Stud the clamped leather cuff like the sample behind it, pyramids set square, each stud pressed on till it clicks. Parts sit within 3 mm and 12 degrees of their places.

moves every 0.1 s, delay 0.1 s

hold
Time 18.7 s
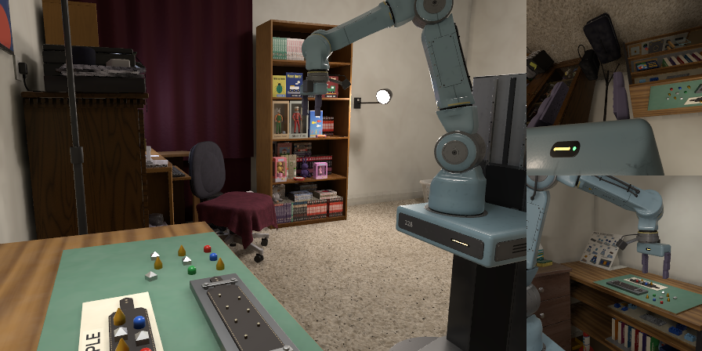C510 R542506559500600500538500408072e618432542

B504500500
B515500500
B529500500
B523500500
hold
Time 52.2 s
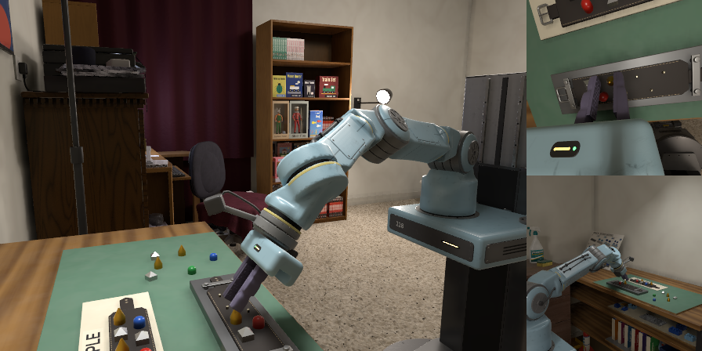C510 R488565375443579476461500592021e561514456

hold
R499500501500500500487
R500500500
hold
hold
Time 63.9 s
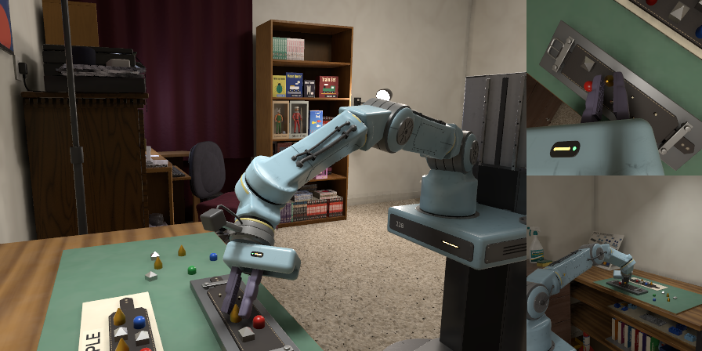C510 R488569374475574437407500537015e563509455

hold
hold
R500506501e497501503
R501509501
R501514502
R502517502
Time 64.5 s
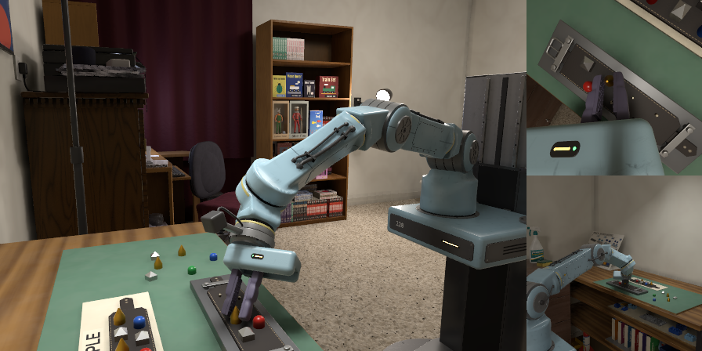C510 R488570375474573436407500538015e562509456

R502518502
hold
hold
hold
R501508501
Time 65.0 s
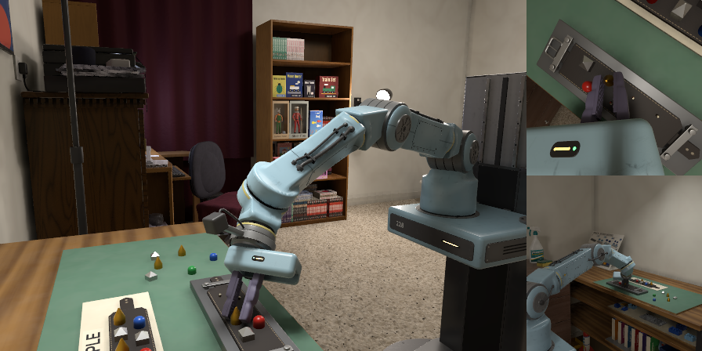C510 R488570375474572436407500538015e561509456

R500501501503499499510
R500500501502500499503
R500499501
R500496500501500500500
R499491500
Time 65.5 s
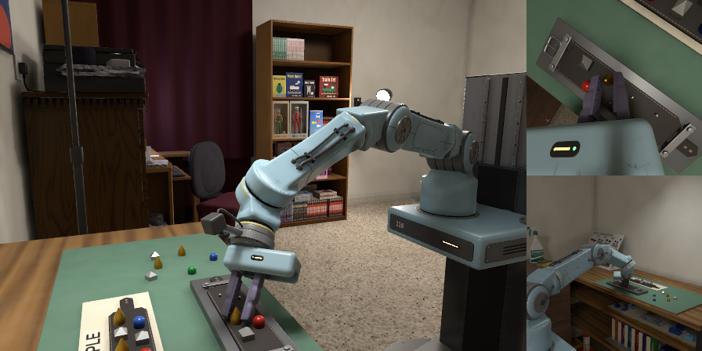C510 R488570375475574437407500538018e562509456

R497482503
R493474508500500500506
R485474520500503500500
R476481532500507500500
R470489540499509500500
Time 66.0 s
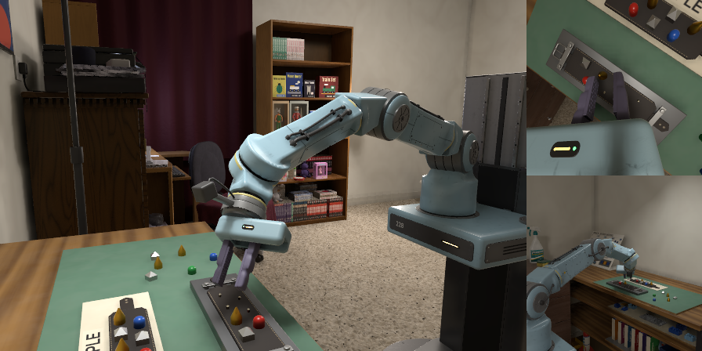C510 R483559381473574438409500541024e561503458

R468497542499510500500
R467501544500511500500
R468501543500511501500
R467502543499511501500
R468506542499511500500
